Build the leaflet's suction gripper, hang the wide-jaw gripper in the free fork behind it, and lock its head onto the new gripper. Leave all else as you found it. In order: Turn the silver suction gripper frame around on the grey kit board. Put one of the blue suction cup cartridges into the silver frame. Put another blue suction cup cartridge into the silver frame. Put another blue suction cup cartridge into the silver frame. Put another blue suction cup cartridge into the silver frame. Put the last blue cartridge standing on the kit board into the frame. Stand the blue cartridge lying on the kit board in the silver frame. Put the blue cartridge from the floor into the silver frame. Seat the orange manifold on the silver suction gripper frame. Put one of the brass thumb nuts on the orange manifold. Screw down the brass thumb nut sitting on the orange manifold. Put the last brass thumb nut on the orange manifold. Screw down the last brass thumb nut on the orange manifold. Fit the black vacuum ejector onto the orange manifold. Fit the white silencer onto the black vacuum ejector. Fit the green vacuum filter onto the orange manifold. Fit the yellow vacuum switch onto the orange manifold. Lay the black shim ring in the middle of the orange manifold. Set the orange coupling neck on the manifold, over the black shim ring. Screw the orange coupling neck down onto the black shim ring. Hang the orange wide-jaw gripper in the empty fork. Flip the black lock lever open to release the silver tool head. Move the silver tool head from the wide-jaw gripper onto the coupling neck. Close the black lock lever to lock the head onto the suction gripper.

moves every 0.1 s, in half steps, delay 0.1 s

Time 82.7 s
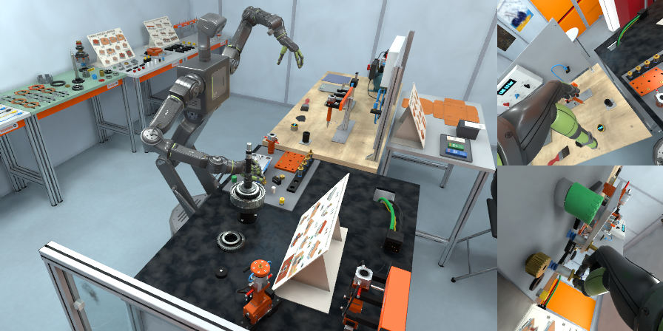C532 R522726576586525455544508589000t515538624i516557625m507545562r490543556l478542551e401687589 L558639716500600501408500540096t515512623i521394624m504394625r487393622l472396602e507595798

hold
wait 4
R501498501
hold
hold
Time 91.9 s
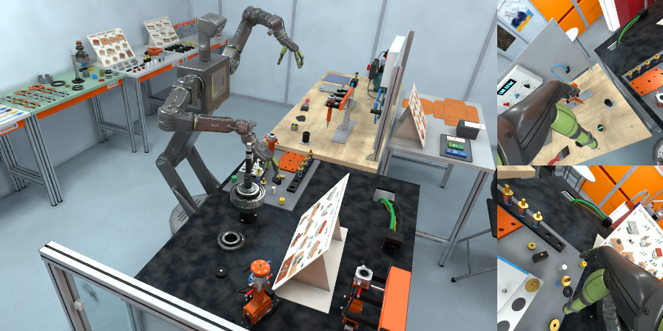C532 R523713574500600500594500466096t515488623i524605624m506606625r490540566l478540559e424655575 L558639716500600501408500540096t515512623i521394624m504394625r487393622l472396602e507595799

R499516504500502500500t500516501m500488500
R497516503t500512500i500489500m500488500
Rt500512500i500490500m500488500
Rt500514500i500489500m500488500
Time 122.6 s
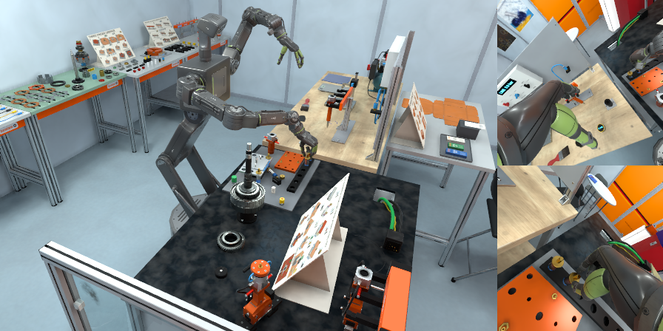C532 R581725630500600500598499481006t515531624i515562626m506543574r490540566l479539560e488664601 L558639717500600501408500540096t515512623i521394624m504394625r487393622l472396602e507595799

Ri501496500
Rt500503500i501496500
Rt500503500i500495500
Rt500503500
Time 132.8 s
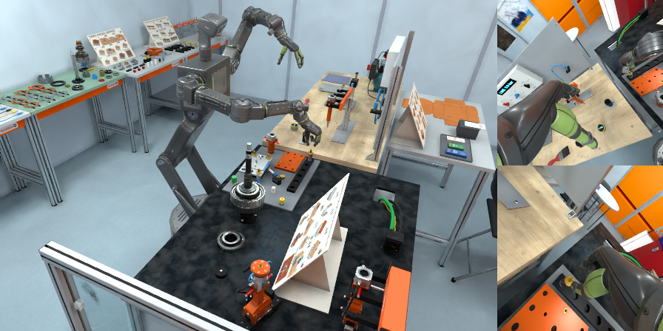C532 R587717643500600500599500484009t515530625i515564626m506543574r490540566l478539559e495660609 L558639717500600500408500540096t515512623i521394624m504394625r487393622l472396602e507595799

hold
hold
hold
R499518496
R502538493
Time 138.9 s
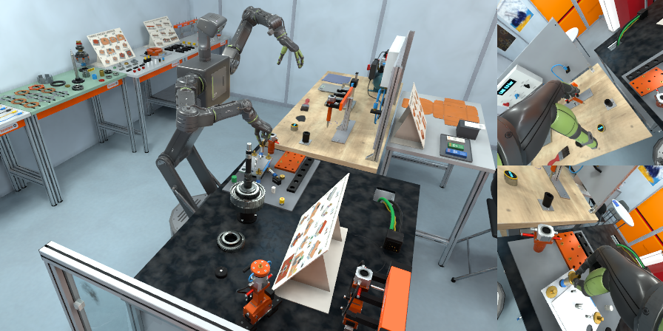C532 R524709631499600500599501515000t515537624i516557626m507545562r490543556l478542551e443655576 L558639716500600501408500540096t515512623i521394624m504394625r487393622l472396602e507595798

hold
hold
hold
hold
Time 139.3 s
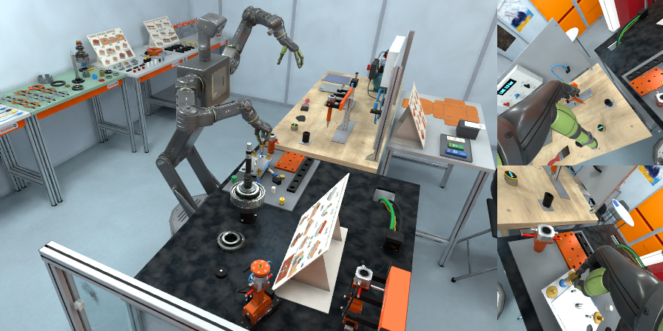C532 R524709631499600500599501515000t515537624i516557626m507545562r490543555l478542551e443655576 L558639717500600501408500540096t515512623i521394624m504394625r487393622l472396602e507595799

hold
hold
R500498503
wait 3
R497500500500500494500
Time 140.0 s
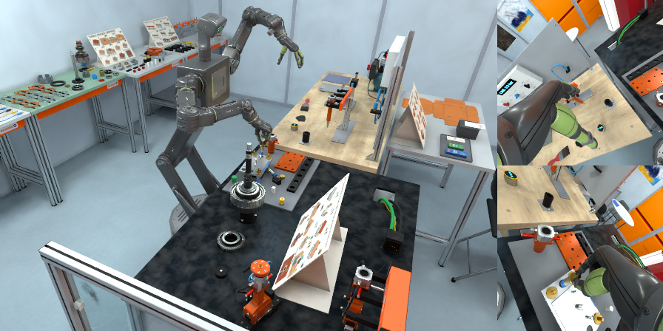C532 R524709631499600500599501515000t515537624i516557626m507545562r490543555l478542551e443655576 L558639717500600501408500540096t515512623i521394624m504394625r487393622l472396602e507595799

R494502500500500492500
R493504498502500490500
R493504498503500492500
R496506501
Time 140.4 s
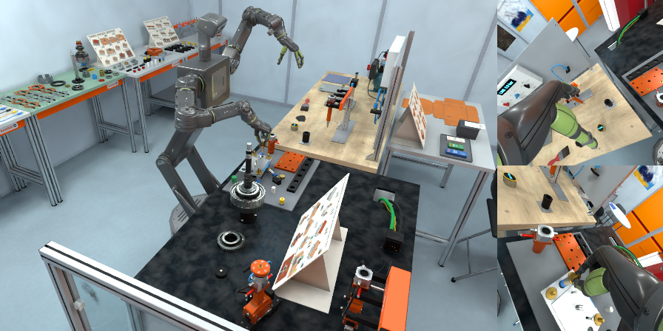C532 R524710631504600500599496515000t515537624i516557626m507545562r490543555l478542551e440656576 L558639717500600501408500540096t515512623i521394624m504394625r487393622l472396602e507595799

R499510501
R499512501499500499500
R499510501
R499506501
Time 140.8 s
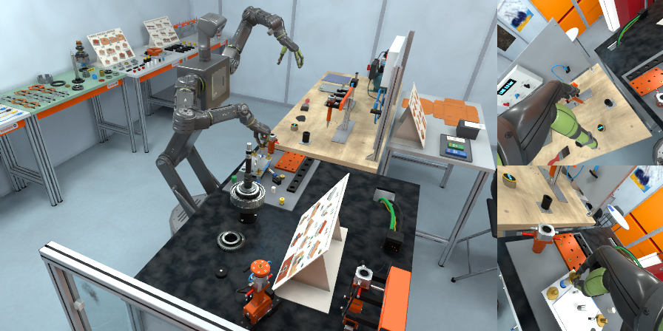C532 R524712631507600501599493515000t515537624i516557626m507545562r490543555l478542551e439658576 L558639717500600501408500540096t515512623i521394624m504394625r487393622l472396602e507595799

hold
hold
hold
R497514500
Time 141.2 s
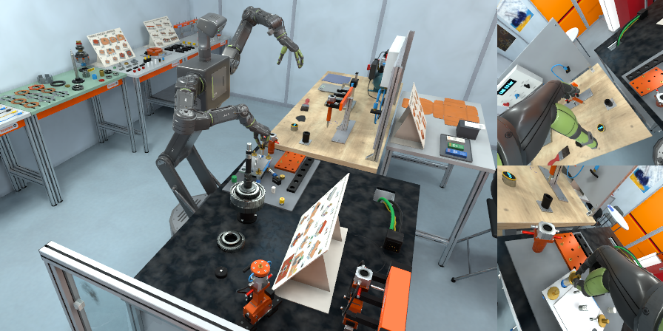C532 R524713631507600501599493515000t516537624i516557626m507545562r490543555l478542551e439658576 L558639717500600501408500540096t515512623i521394624m504394625r487393622l472396602e507595799

R496532501
R496542501
R497542503
R497532503
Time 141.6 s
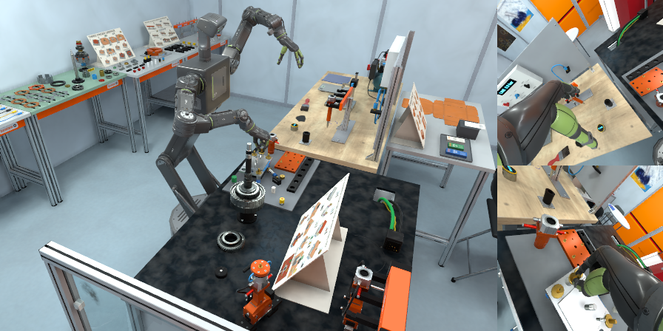C532 R523720631507600501599493515000t516537624i516557626m507545562r490543555l478542551e439661576 L558639717500600501408500540096t515512623i521394624m504394625r487393622l472396602e507595799

R497520503
hold
hold
hold
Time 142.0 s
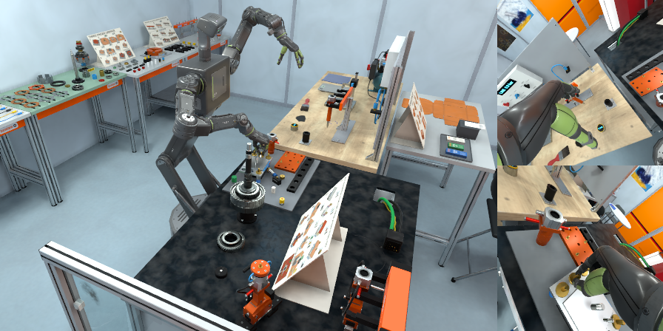C532 R523724631507600501599493515000t516537624i516557626m507545562r490543555l478542551e440663576 L558639717500600501408500540096t515512623i521394624m504394625r487393622l472396602e507595799

Rt501507498i501492497
Rt500499500i500499500
Rt500498500i500502500
Rt500496500i499504500
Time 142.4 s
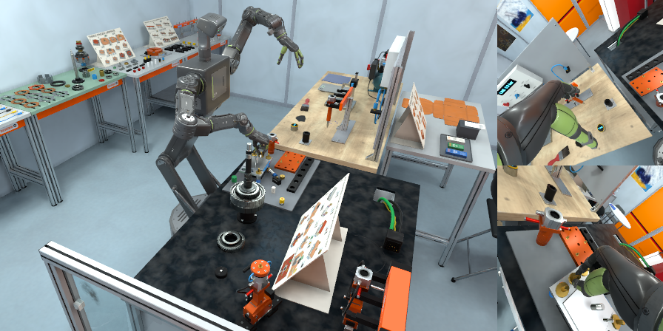C532 R523724631507600501599493515001t515536624i516558626m507545562r490543555l478542551e440663576 L558639717500600501408500540096t515512623i521394624m504394625r487393622l472396602e507595799

Rt500494500i499507500m500500502r500499502l500499501
Ri499506500m500499507r500498506l501498505
Rt500497500m500499505r500499504l500499503
Ri500501500m499499507r500497504l501498505
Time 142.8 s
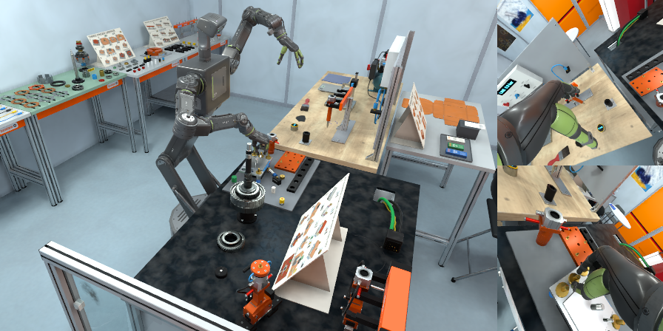C532 R523724631507600501599493515009t515530624i515564626m507544565r490542558l478541552e440663576 L558639717500600501408500540096t515512623i521394624m504394625r487393622l472396602e507595799

Rm499500505r500499505l501499504
Rm500500505
R500488500500498500500t500496500i500503500r500501503l500500502
R500472500500496500500m500500502l500500502
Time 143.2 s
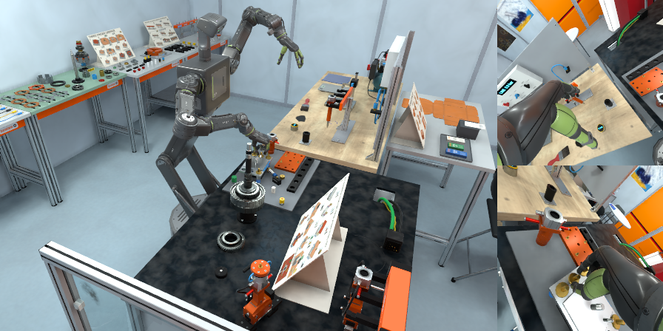C532 R523724631507600501599493515010t515529624i515565626m506543573r490540565l479539558e440663576 L558639717500600501408500540096t515512623i521394624m504394625r487393622l472396602e507595799

R509464483500486503500r500500501
R525464456498470507500
R539468437498458507500
R546478430499456504500
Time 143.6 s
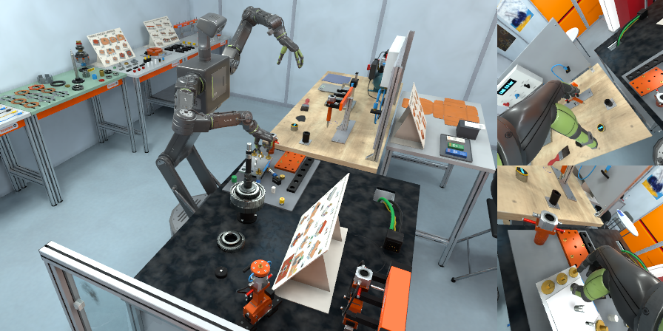C532 R527717625503600500595497530015t515526624i515568626m506543574r490540566l479539560e439659576 L558639717500600501408500540096t515512623i521394624m504394625r487393622l472396602e507595799

R545488431499456504500
R536494443500462503500e532496505
R526496458500470503500
R513498479499484501500
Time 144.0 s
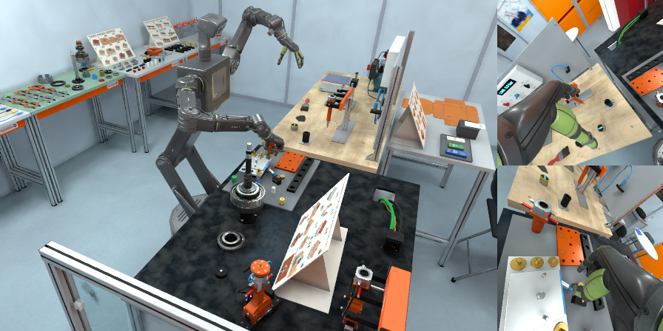C532 R536716611500600501583500556015t515526624i515568626m506543574r490540566l479539560e444656576 L558639716500600501408500540096t515512623i521394624m504394625r487393622l472396602e507595799

hold
hold
hold
hold
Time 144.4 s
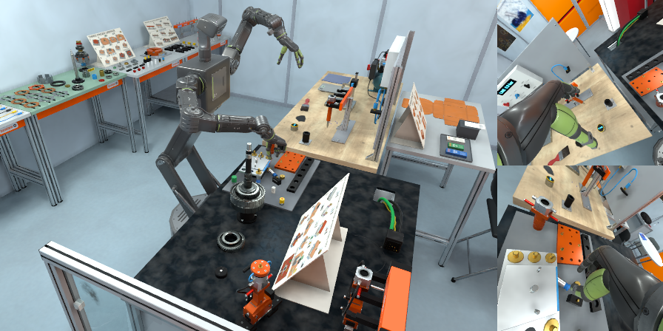C532 R537715609500600500580500560015t515526624i515568626m506543574r490540566l479539560e446656577 L558639717500600501408500540096t515512623i521394624m504394625r487393622l472396602e507595799

hold
R501504499507500504500
R503514497513500510500
R504524496520500514500
R507528496527502519500
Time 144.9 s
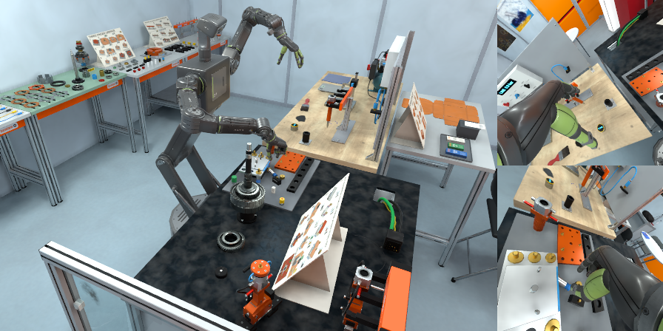C532 R537717609496600505580500560015t515526624i515568626m506543574r490540566l479539560e448658577 L558639717500600501408500540096t515512623i521394624m504394625r487393622l472396602e507595799

R507532493529502522500
R506532494528502520500
R504532496522502517500
R501530499515500513500
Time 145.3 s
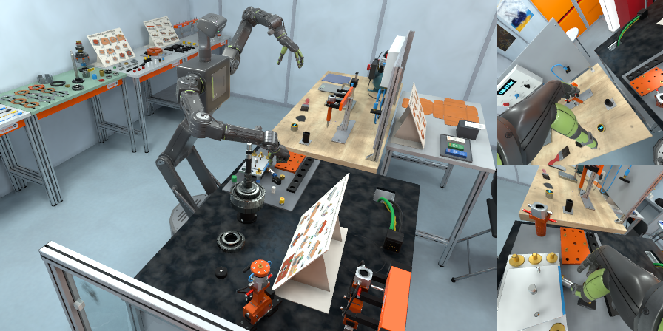C532 R538723608483596523581500559015t515526624i515568626m506543574r490540566l479539560e456664580 L558639716500600501408500540096t515512623i521394624m504394625r487393622l472396602e507595799

R497534503510500507500
R494540506
R494538506e506510506
R494530506e507506504
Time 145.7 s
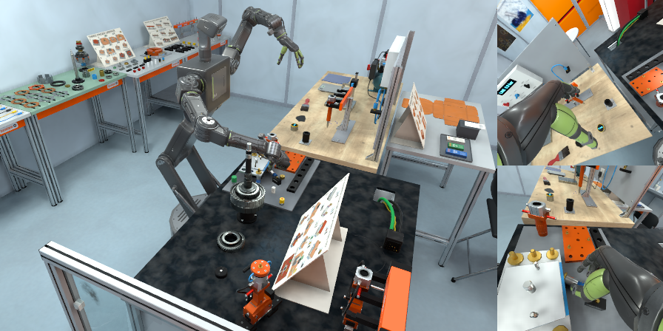C532 R538731608476591533581500559015t515526624i515568626m506543574r490540566l479539560e460670582 L558639717500600501408500540096t515512623i521394624m504394625r487393622l472396602e507595799

R496524504e504510504
R494522503
hold
R499502501
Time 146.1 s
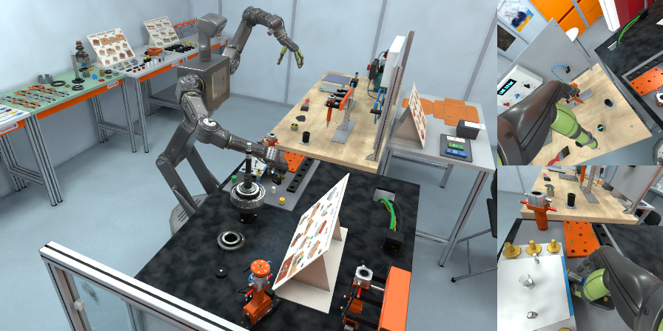C532 R538738609476591533581500559015t515526624i515568626m506543574r490540566l479539560e460672583 L558639717500600501408500540096t515512623i521394624m504394625r487393622l472396602e507595799

R499498501
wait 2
Rt500505500i500494500
hold
Rt500505500i500493499
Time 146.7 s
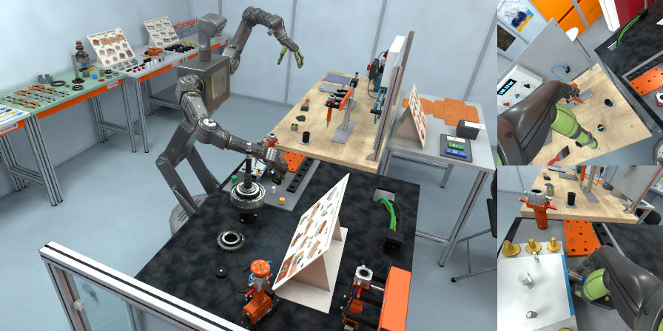C532 R538739609476591533581500559011t515528624i515565626m506543574r490540566l479539560e460672583 L558639717500600501408500540096t515512623i521394624m504394625r487393622l472396602e507595799

Rt500504500i501493499
Rt500503499l500500499
Rt501510497i502489497m500500497r500501498l500500498
Rt502517495i503483494r500500497l501500497
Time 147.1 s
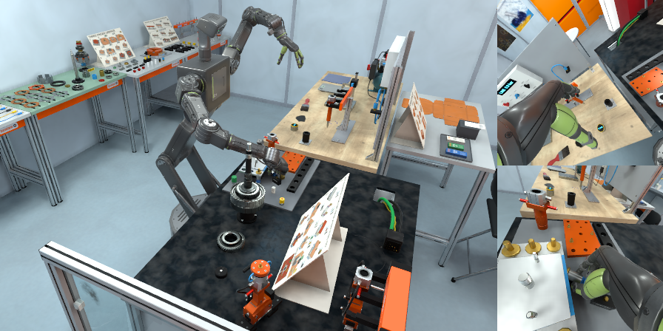C532 R538739609476591533581500559008t515529625i516561626m506543574r490540566l478539559e460672583 L558639717500600501408500540096t515512623i521394624m504394625r487393622l472396602e507595799

Rt502517494m500500497r500500497
Rt501518494i502482493m500500497r500500497l501501497
Ri502482493m500500497r500500497
Rt501517495m500500497r500500497l500500498
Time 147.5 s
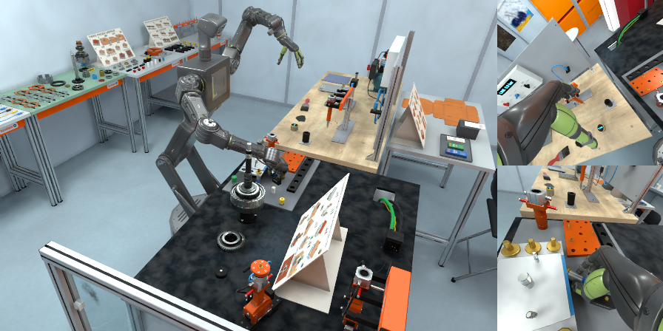C532 R538739609476591533581500559006t515531624i515561626m506544570r490540562l479540556e460672583 L558639717500600501408500540096t515512623i521394624m504394625r487393622l472396602e507595799

Rm500500497r500500497l500500498
hold
R499494501500502500500m500500497r500501497l500501498
R500488503500508500500
R503486503500514500500i503483494m500500497l500501498
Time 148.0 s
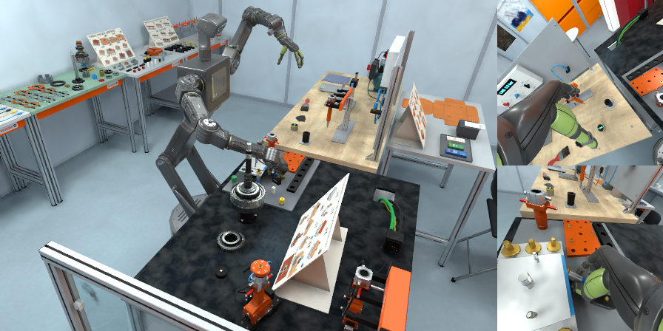C532 R538739609476591533581500559007t515530624i515560626m506544567r490540559l479540553e460672583 L558639717500600501408500540096t515512623i521394624m504394625r487393622l472396602e507595799

R504486501499520499500
R504488501499526499500m500501498r500501499l500501499
R504488501500530500500
R508488503500532500500
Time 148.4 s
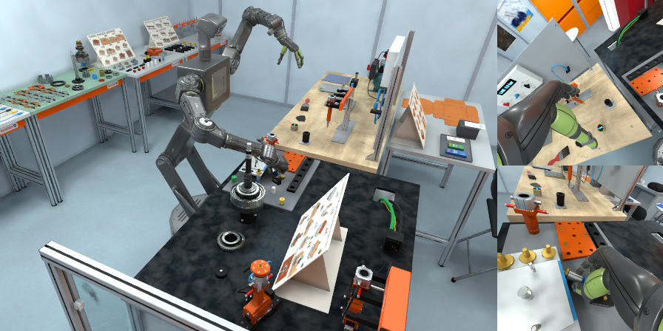C532 R539736609482592536589500546007t515530624i516560626m507544563r490541557l478542551e456670581 L558639717500600501408500540096t515512623i521394624m504394625r487393622l472396602e507595799

R514484500500532500500t503518495r499501499
R516482499500532500500
R516482499500530500500
R514480497499528499500e494474494
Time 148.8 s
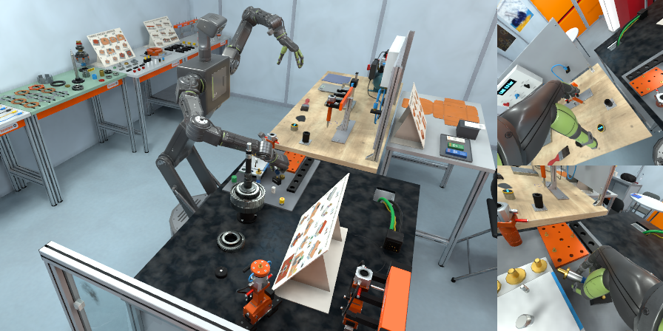C532 R542734609489591539596500527007t515531624i516561626m507545563r490542556l478542551e452667579 L558639717500600501408500540096t515512623i521394624m504394625r487393622l472396602e507595799

R514474495499526499500
R513468493500520500500
R509468492500516500500
R504476493500512500500
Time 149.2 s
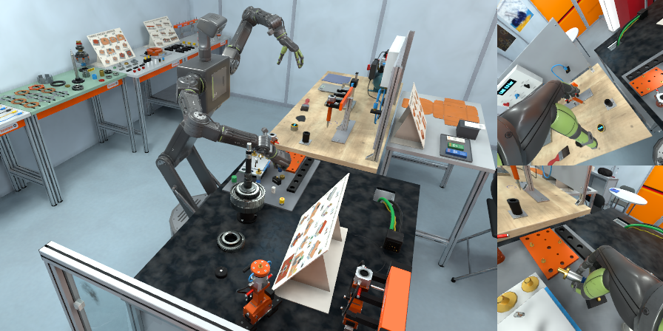C532 R546729608498591541600500505007t515531624i516561626m507545563r490543556l478542551e451662578 L558639717500600501408500540096t515512623i521394624m504394625r487393622l472396602e507595799

hold
R499496501
hold
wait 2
R490490493500508500500
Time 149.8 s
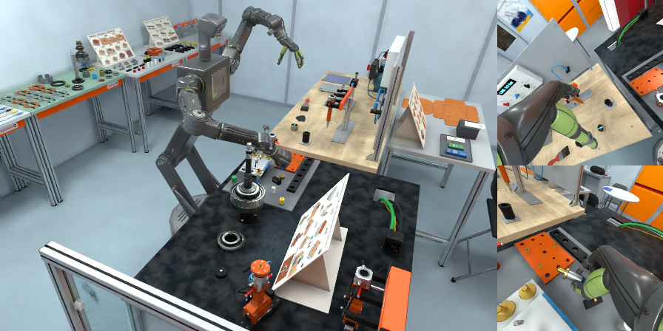C532 R547726607500591541600500500007t515531624i516561626m507545563r490543556l478542551e450660578 L558639716500600501408500540096t515512623i521394624m504394625r487393622l472396602e507595799

R480482483500518500500
R471480470501528499500
R464486460501534499500
R461490457500536500500e452474491
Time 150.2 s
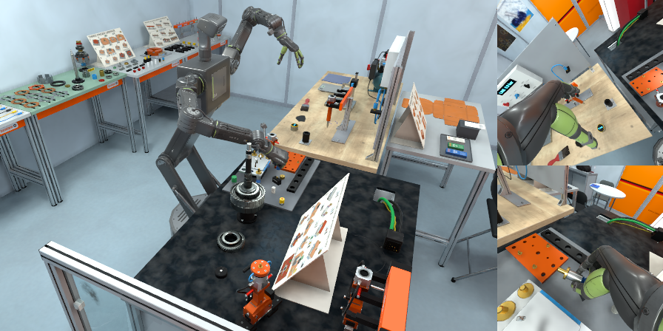C532 R542723602507591541599500484007t515531624i516561626m507545563r490543556l478542551e445657576 L558639717500600501408500540096t515512623i521394624m504394625r487393622l472396602e507595799

R461494457500534500500
R461496457501534499500
R460502458503536500500
R461504460500536500500
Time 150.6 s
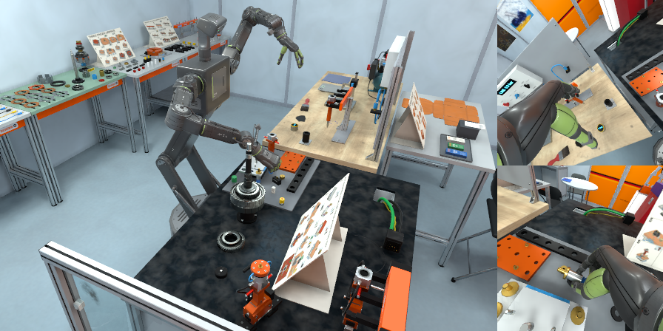C532 R534722592518591538591499460007t515531624i516561626m507545563r490543556l478542551e433653575 L558639716500600501408500540096t515512623i521394624m504394625r487393622l472396602e507595799

R462508458500536500500
R464512460501536499500
R464520463501536499500
R469530468500534500500
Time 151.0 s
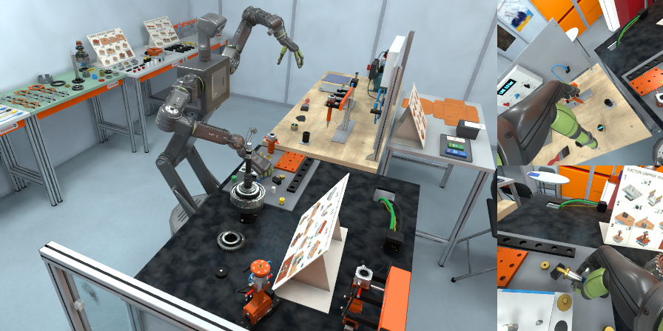C532 R527725583528590533577499437007t515531624i516561626m507545563r490543556l478542551e424655575 L558639716500600501408500540096t515512623i521394624m504394625r487393622l472396602e507595799

R478538477500532500500
R487536487499526499500
R494530497500516497500
R497526503
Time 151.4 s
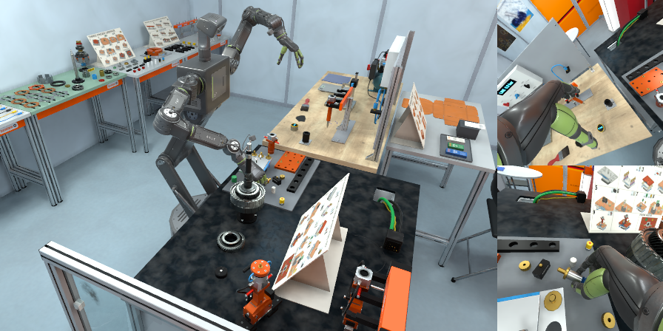C532 R523733578535590527563499422007t516531624i516561626m507545563r490543556l478542551e421658576 L558639716500600501408500540096t515512623i521394624m504394625r487393622l472396602e507595799

R497524503500502500500
R499516501
R499508501
R499504501
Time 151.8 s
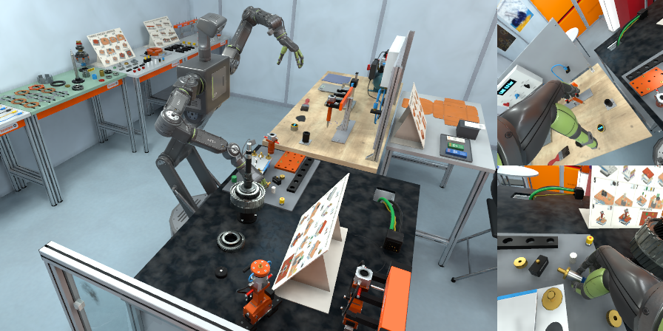C532 R523738578535590527561499421007t515531624i516561626m507545563r490543556l478542551e423660576 L558639716500600501408500540096t515512623i521394624m504394625r487393622l472396602e507595799

R499502501
R499500501
hold
hold
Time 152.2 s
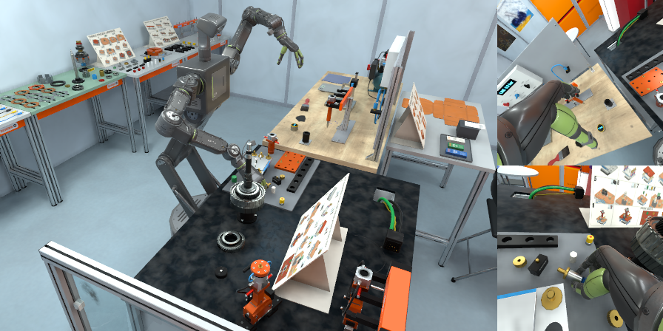C532 R523739578535590527561499421007t516531624i516561626m507545563r490543556l478542551e423661576 L558639716500600501408500540096t515512623i521394624m504394625r487393622l472396602e507595799

R499498501
R499502501
R499504501
R499496501
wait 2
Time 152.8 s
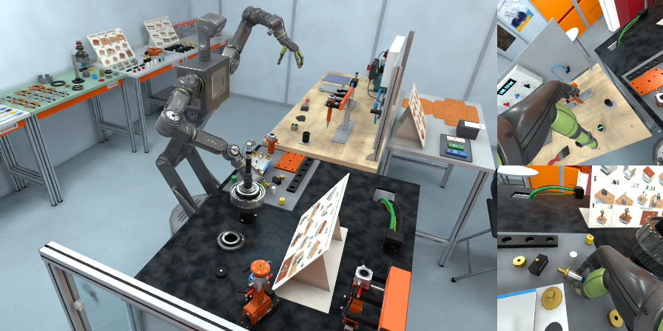C532 R523739578535590527561499421007t516531624i516561626m507545563r490543556l478542551e423661576 L558639717500600501408500540096t515512623i521394624m504394625r487393622l472396602e507595799

hold
hold
hold
Rt501512496i502488496
Rt500503499i500497499
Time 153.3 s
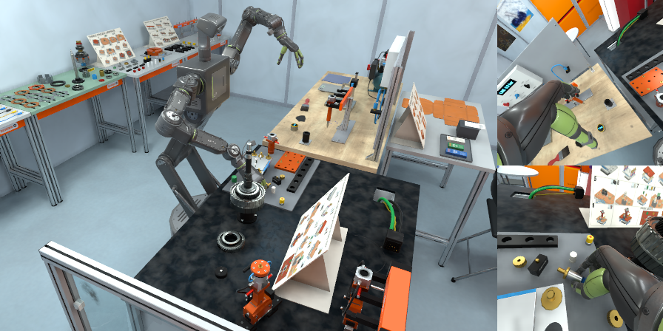C532 R523739578535590527561499421007t516531624i516561626m507545563r490543556l478542551e423661576 L558639716500600501408500540096t515512623i521394624m504394625r487393622l472396602e507595799

Rt500498500i500502500
Rt500497500i499503500
Rt500494500i500507500m500500501r500500501l500500501
Rm500499505r500500503l501498503
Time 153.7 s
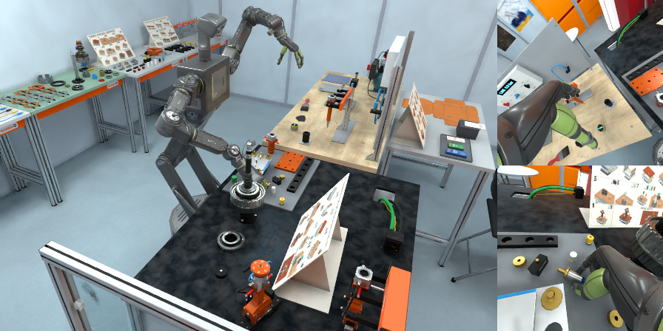C532 R523739578535590527561499421011t516528624i515564626m507545563r490543556l478542551e423661576 L558639716500600501408500540096t515512623i521394624m504394625r487393622l472396602e507595799

Rt500498500i500503500m500499504r501497505l501497504
Rt500501500m500498508r500498506l500499504
Rm500500506r500499503l500499502
Rr500500502l500500502
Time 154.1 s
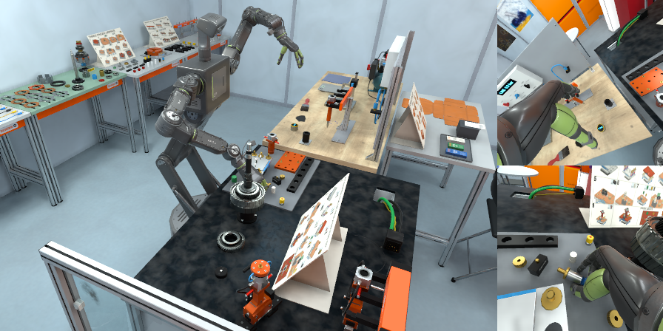C532 R523739578535590527561499421015t516525624i515568626m507543570r490540562l478540555e423661576 L558639716500600501408500540096t515512623i521394624m504394625r487393622l472396602e507595799

R501494501499500501500m500500502r500500502
R510482504494500508500m500500502l501500502
R518472507488500514500i500498500r500500503l501500503
R521468510487500518500t500506499i501493498r500500502l501500502
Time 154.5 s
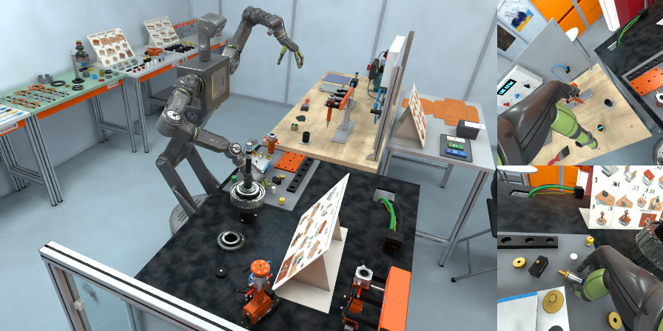C532 R524737578533591525561500421015t516526624i515568626m507543573r490540563l478539557e424660576 L558639716500600501408500540096t515512623i521394624m504394625r487393622l472396602e507595799

R520472512484502521500t500502500i500498499r500500502
R517480512480502528500t500506499i501493499r500501500
R515488513474500534500t499499500i499502500r500500501
R515492516471500539500t500506499i500495499m500500499r500500499
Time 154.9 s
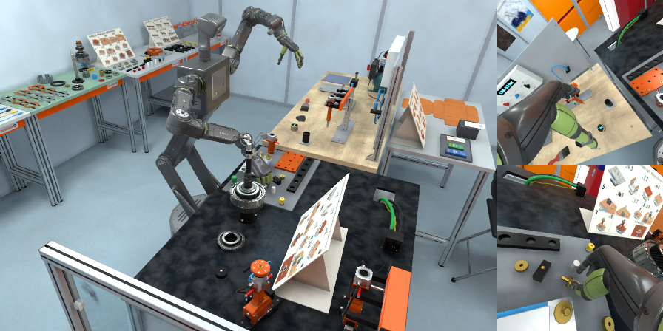C532 R528732579515598511560500420008t516530624i516562625m507543574r490541566l479539559e434658575 L558639716500600501408500540096t515512623i521394624m504394625r487393622l472396602e507595799

R515492516468502542500t499499500i499501500m500500501r500500501e600484517
R515492516468502542500t501506499i501494499m500500499r500500499l500500499
R517494517468502542500t500498501i500503501l500499500
R515496519468502542500t500502500i500499500m499500500r500500499
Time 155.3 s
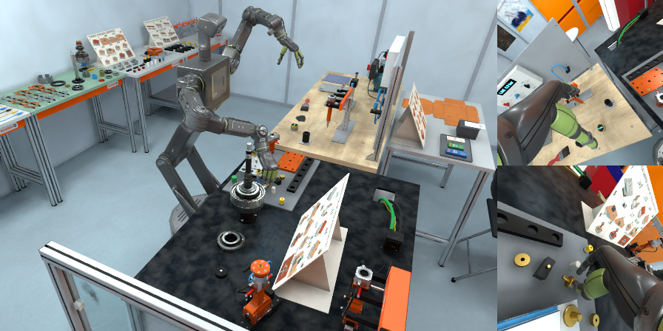C532 R530731582484598489559501419003t515533623i516560624m507543573r490540565l479539559e453656578 L558639716500600501408500540096t515512623i521394624m504394625r487393622l472396602e507595799

R514496517468502542500t499497501i499504501r500500501l500500501
R513502516468502542500m500500501
R510508513470502538500
R503514511477500528500e566514550
